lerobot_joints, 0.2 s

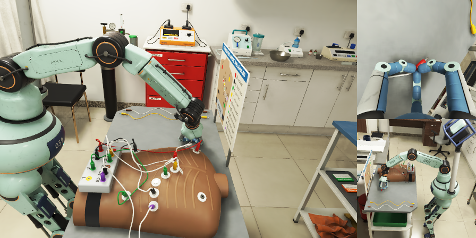R joints 5 62 64 40 52 -48, 654 65 5, 11 49 -86, 94 23 25, 5, tips 0 -10 132, 11 6 130, -8 5 132. Torso joints 303. Base. Camera 538 -828 631, 5 86 -50, 100 -2 6
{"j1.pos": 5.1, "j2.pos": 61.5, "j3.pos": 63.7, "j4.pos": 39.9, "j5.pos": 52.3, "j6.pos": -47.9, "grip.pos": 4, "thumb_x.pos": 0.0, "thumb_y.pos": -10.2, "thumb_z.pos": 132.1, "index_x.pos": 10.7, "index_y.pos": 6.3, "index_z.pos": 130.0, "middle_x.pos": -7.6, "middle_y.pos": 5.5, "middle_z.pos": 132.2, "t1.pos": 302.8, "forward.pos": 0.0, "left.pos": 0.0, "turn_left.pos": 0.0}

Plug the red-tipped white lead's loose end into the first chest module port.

{"j1.pos": 5.1, "j2.pos": 60.5, "j3.pos": 63.8, "j4.pos": 39.5, "j5.pos": 52.9, "j6.pos": -47.4, "grip.pos": 0, "thumb_x.pos": 0.0, "thumb_y.pos": -7.0, "thumb_z.pos": 130.4, "index_x.pos": 9.1, "index_y.pos": 5.5, "index_z.pos": 129.3, "middle_x.pos": -4.0, "middle_y.pos": 1.9, "middle_z.pos": 128.8, "t1.pos": 302.9, "forward.pos": 0.1, "left.pos": 0.1, "turn_left.pos": 0.0}
